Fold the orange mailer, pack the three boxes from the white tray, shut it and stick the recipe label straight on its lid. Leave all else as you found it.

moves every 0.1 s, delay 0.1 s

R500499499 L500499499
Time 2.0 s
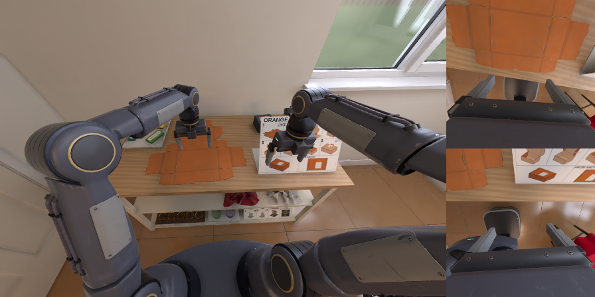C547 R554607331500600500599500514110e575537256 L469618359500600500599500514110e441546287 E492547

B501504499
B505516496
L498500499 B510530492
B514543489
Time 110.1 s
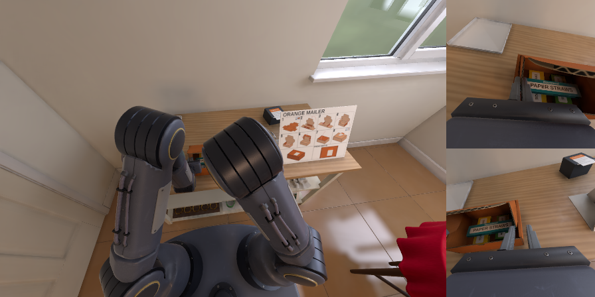C552 R519650353492560580600505506024e510543279 L458658357489554583599495516002e469549293 E494551

R525492518483500498500
R510491529482499500500
R499489538482498500500
R494488542482498500500
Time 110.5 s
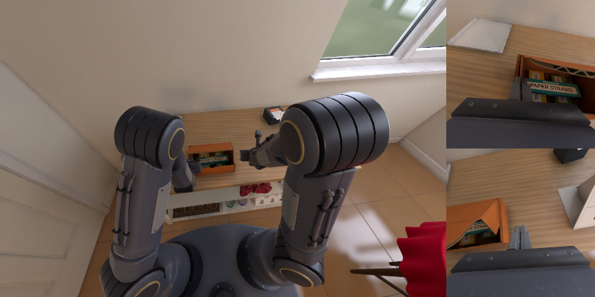C552 R530648360494578562600504505000e535536282 L458658357489554583599495516002e468549293 E493551

R487490538483497501500
R479493530483497502500
R468498521483496505500
R458503513484495507500
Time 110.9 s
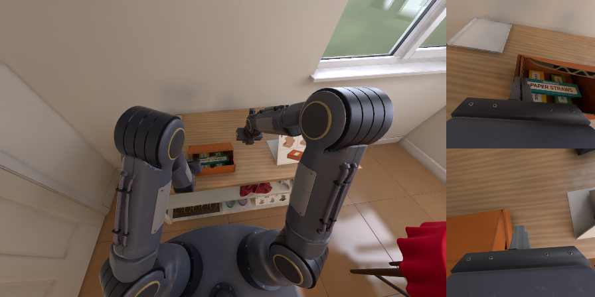C552 R525644377491592539600507507000e545540295 L458658357489554583599495516002e468549293 E494551

R453505507485495508500
R449506504485496508500
R449507504485496508500
R450507503485496508500
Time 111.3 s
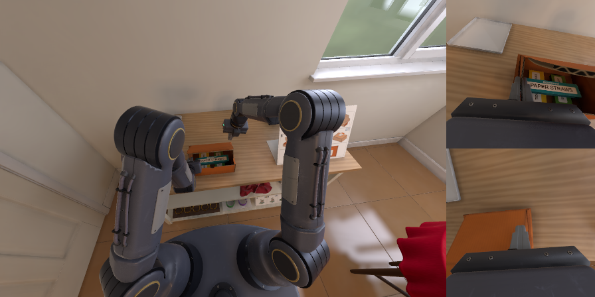C552 R505646381479597515597519511000e541549308 L458658357489554583599495516002e468549293 E494551

R454511497488496507500
R458516488493498505500
R472513488497499502500
R487505493
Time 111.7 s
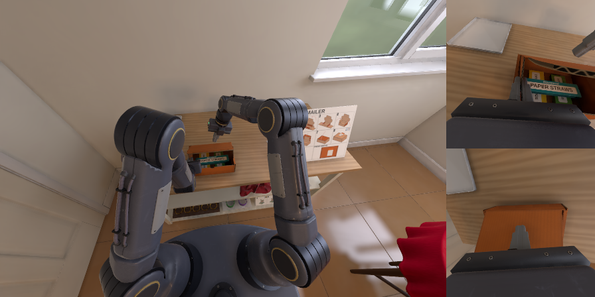C552 R485651380470595497595530511000e534560318 L458658357489554583599495516002e468549292 E494551

hold
hold
L500500499501500500522
hold
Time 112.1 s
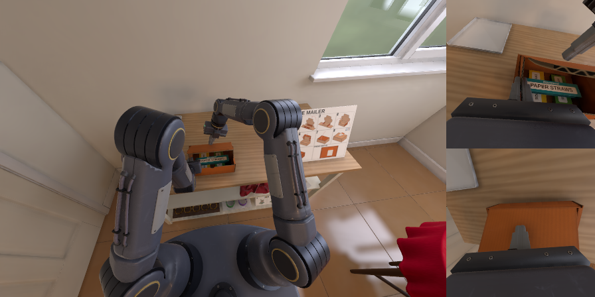C552 R482652379469595496594531511000e532561319 L458658357489554583599495516002e468549293 E494551

hold
hold
hold
L500499499
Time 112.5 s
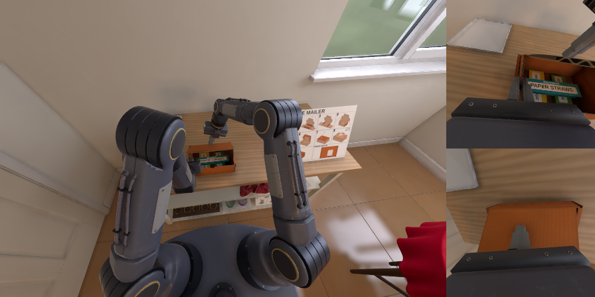C552 R482652379469595496594531511000e532561319 L458658357489554584599495516012e469550293 E494551

hold
L501496495
L502492489
L503486480
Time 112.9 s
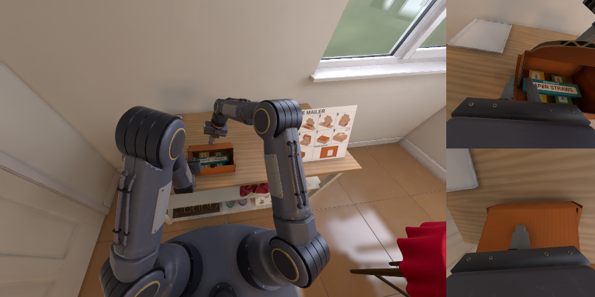C552 R482652379469595496594531511000e532561318 L458657356489554584599495516024e468549292 E494551

L503481471500500500516
L509475468499500500500
L517468468498500501500
L521465471497501502500
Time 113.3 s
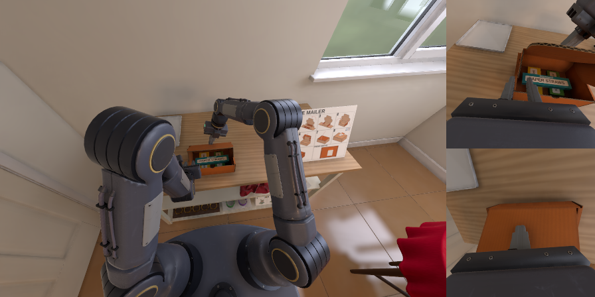C552 R482652379469595496594531511000e532561318 L460650345489554583599495516031e467541280 E494551

L522465472497501502520
L520472481495501501500
L519480493492501500500
L519483501491501499500
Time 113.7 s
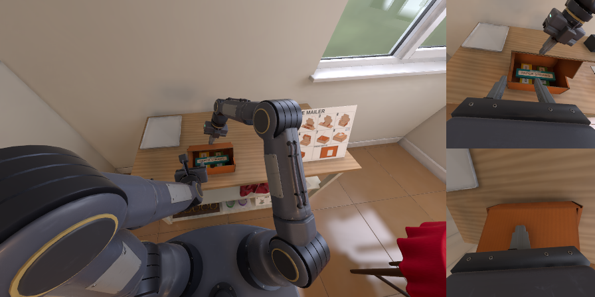C552 R482652379469595496594531512000e532561319 L469636334489558581599498515060e462532253 E494551

L520484506490501499500e492498488
L520485509489501499500e481498506
L518487511488501500500
L520485512486501500500
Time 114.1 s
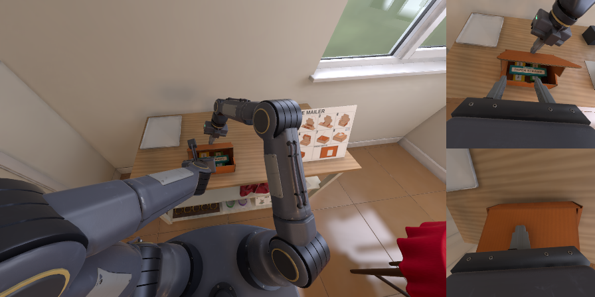C552 R482652379469595496594531511000e532561319 L477629337491570571599498514060e457531248 E493551

L524483513484501499500
L518488508489501499500
L508495503495501500500
L502499499499501500500
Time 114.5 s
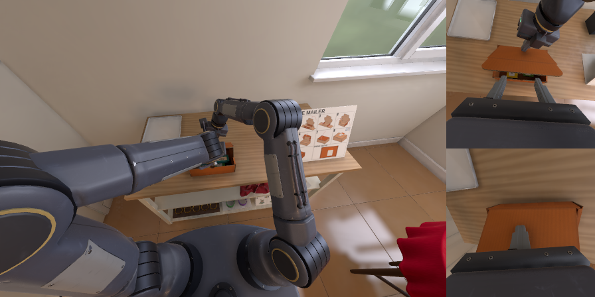C552 R482652379469595496594531511000e532561319 L486623342493582556599500513060e451531256 E494551

hold
hold
hold
hold
Le495501505
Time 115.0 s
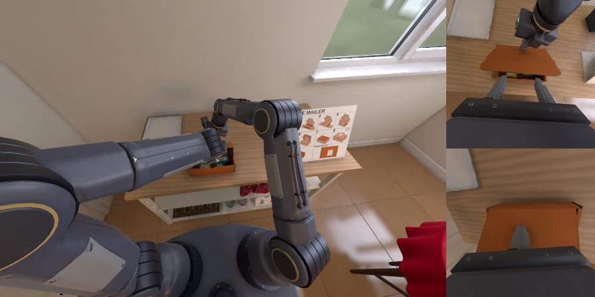C552 R482652379469595496594531512000e532561319 L486623342493583556599500512060e451532257 E494551

Le490501508
Le489501509
Le489502509
L499500504e491502512
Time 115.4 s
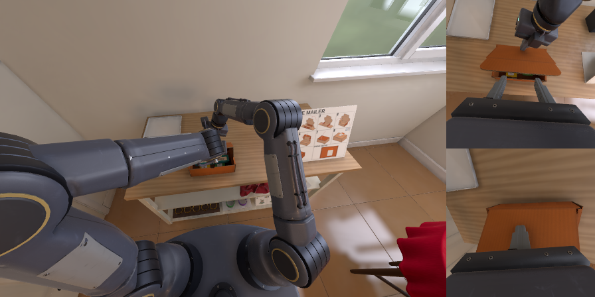C552 R482652379469595496594531511000e532561319 L486623342493583556599500512060e448532259 E494551

L498502513e498503515
L499505515500501500500e504503514
L500507509
R500505507 L500506502
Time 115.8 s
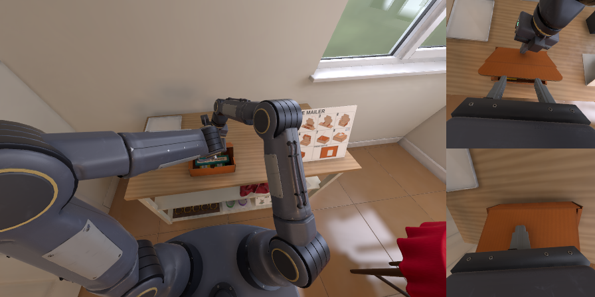C552 R482652379469595496594531511000e532561319 L486624347493583556599500511060e446533265 E494551

R499514522500501500500 L500505499
R498521530 L500504499
R497524529
R498520517 L500502498501500500500
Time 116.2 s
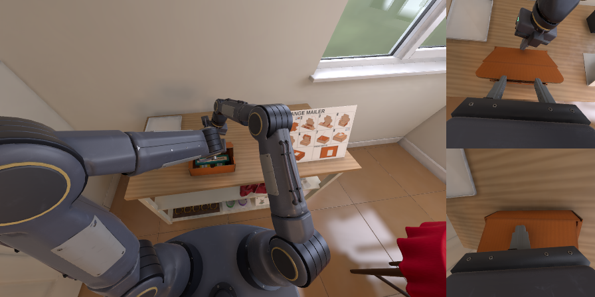C552 R482658387470595496595531511000e530569325 L486626347494583556599500511060e447533266 E494551

R500516504 L500502497
R500509497 L500508495504500500500
R500504497 L500517490509499501500
L500524489512499502500
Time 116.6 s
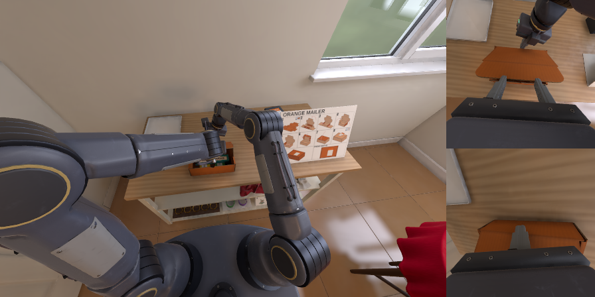C552 R481665391469595497595531511000e529576328 L486628346494581558599500511060e448533265 E494551

L500528492513500502500
L499530497513500502500
R500501496 L498530501513500502500
L498528505510500501500
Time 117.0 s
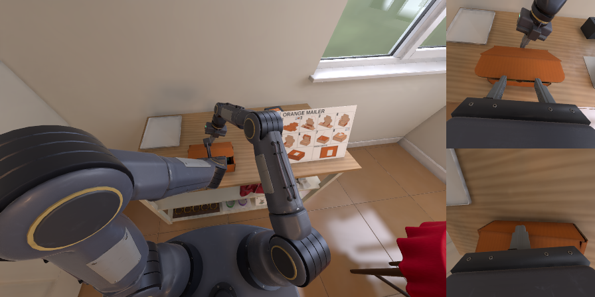C552 R481665392469595497594531511000e528576329 L487638342492569572599500511060e464534263 E494551

L498527507
R500497497 L499518505
R499491499 L500504499
R500481495 L500495495
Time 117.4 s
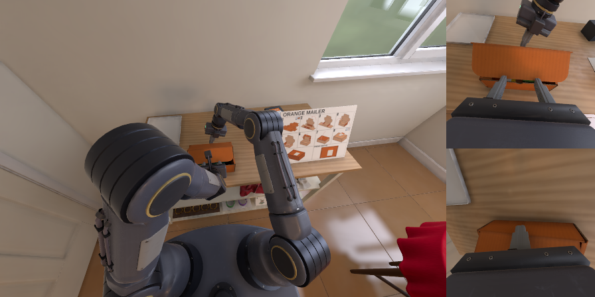C552 R481665391469595497595531511000e528576328 L486649344491562578599500511060e476540270 E494551

R502472485 L500495496
R503472475 L500498498
R503478469 L500499499
R503486474
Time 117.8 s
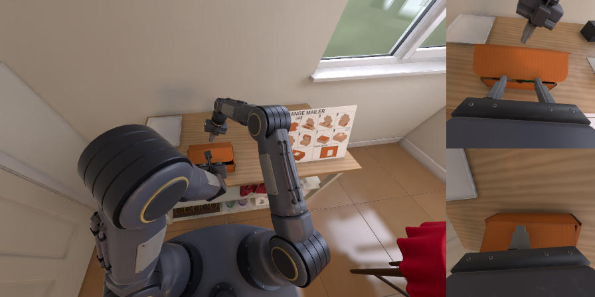C552 R482655386469595497594531511000e531567323 L486647343491562578599500511060e476539268 E494551

R501493486
hold
hold
L500500500501500500500
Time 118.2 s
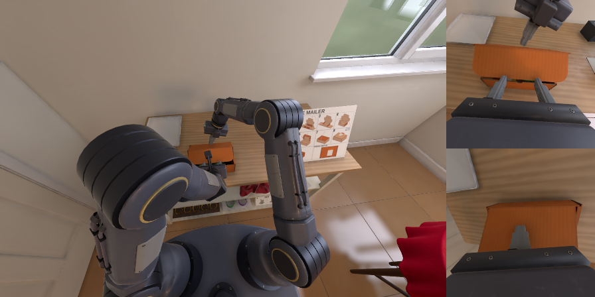C552 R482652379469595497595531511000e533560319 L486647343491562578599500511060e476539268 E494551

hold
L500500499
hold
R500501499
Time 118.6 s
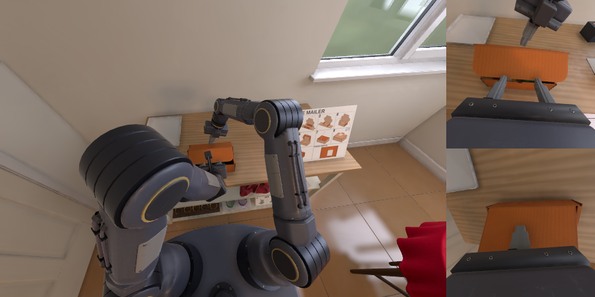C552 R482652379469595496595531511000e532561319 L486647343491561579599500511060e476539269 E494551

R500503500
R500504500 L499504503
R499503499 L498511510
R500503497 L497516514
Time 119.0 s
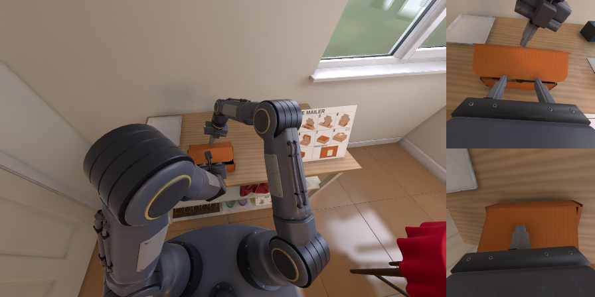C552 R482653379469595497594531511000e532561319 L486648344491561578599500511060e476540270 E494551

R500504496500500500500 L498517515500500500500
R500504495 L498516515
R500505495 L498514515
L498509512
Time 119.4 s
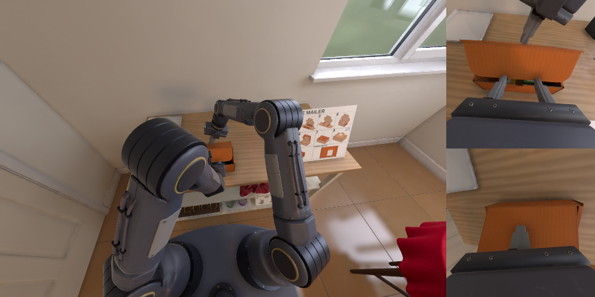C552 R482653379469595497594531511000e533561319 L485656349492562578599500511060e479545278 E494551

R500504496 L499504506
L499501502
hold
hold
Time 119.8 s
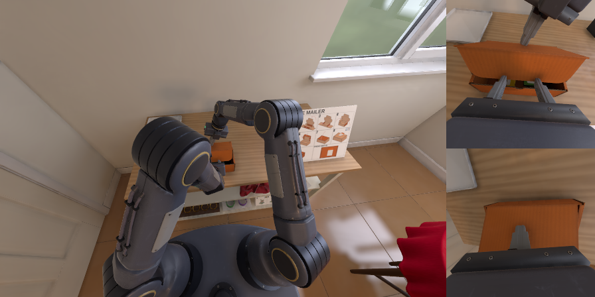C552 R482654378469595497594531511000e533561319 L485658352492562578599500511060e480547282 E494551

hold
R500503497 L499500502
R499504497 L499501502
R499506496 L499502502
R500507495 L499503503
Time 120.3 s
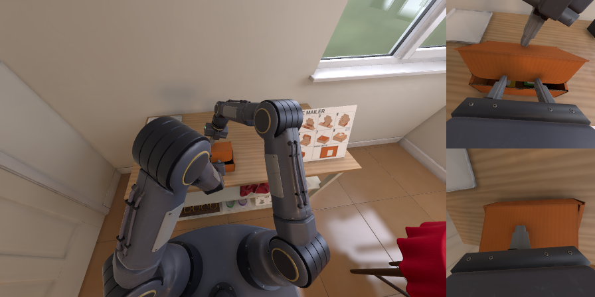C552 R482655378469595497594531511000e533561319 L485658352491562578599500511060e480548283 E494551

R500508495 L499504502
R500507495 L500504499
R500507496 L500503497
R500508496 L500501494
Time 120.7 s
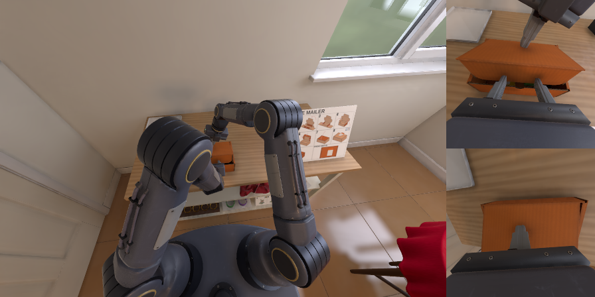C552 R482657377469595497594531511000e533561319 L485660352492562578599500511060e481549284 E494551

R500509496 L501496490
R500510496 L500490484
R500509497 L493485473
R500509498 L484482466500500500466
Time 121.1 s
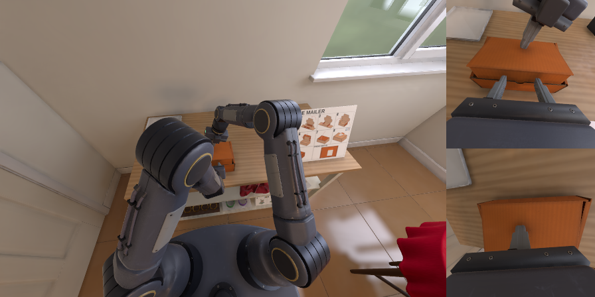C552 R482660376469595497594531511000e532562320 L485658348491562578599500511060e481547281 E494551

R500509498 L472482472
R500509499 L466485483
R500508499 L476491493
R500507499
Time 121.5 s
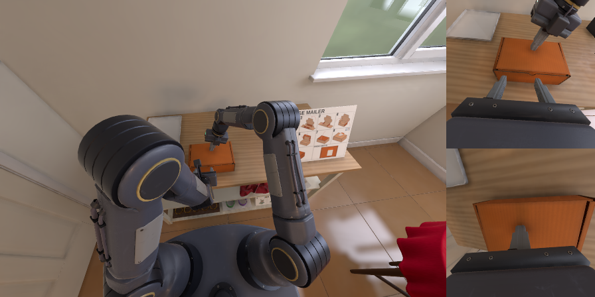C552 R483663376469595497594531511000e532563321 L475651337492562578599500511058e470539274 E494551

R500505499
L500500499
hold
hold
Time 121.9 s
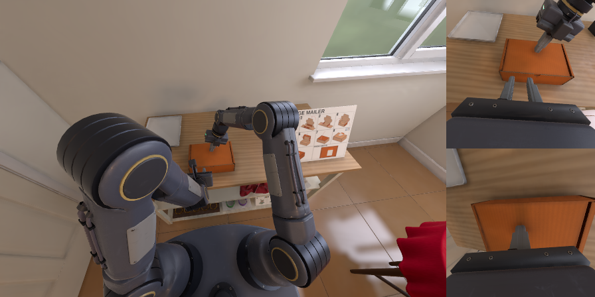C552 R483664376469595497594531511000e532564321 L473651336491562578599500511026e468539273 E494551

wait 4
L500500500
hold
L500499500
hold
hold
R502492497500500500530
